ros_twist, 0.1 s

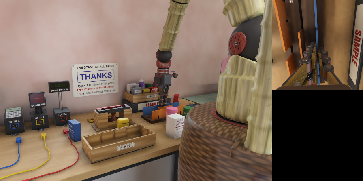R 512 -312 857, 1 0 -100, 94 -34 1, 3. Camera -69 573 1179, 64 -74 -22, -75 -66 1

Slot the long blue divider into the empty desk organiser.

twist: {linear: {x: -0.004, y: -0.005, z: 0.059}, angular: {x: 0.00, y: 0.00, z: 0.00}}
gripper: {position: 0.000}
